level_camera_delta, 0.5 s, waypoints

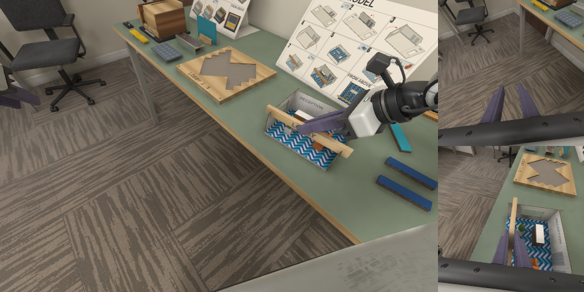R 223 369 361, -48 76 44, 69 2 72, 11. L -479 310 392, -19 77 61, 95 0 30, 32. Base. Camera 451, 0 78 63, 100 0 0

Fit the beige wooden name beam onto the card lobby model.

R500502500499500500564 L500501500500500500500 B500500500
